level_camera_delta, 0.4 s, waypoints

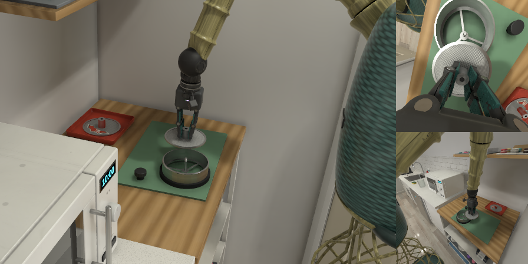R 25 740 1343, -1 100 0, -99 -1 14, 21. Base. Camera 860, 4 48 87, 100 -8 0

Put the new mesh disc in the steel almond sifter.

R506508420499473500479 B500500500
